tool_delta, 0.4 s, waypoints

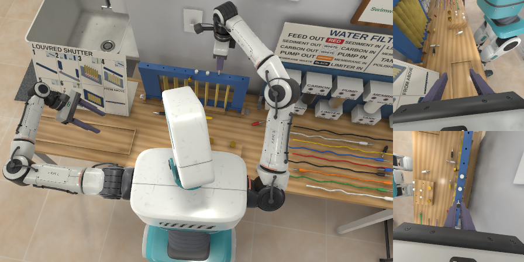R 93 997 741, 0 100 1, 16 -1 99, 12. L -401 1194 594, 66 75 -10, -15 0 -99, 70. Base. Camera 2106, 0 91 42, 100 0 0

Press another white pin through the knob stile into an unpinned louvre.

R500500508500500500488 L500500500 B500500500
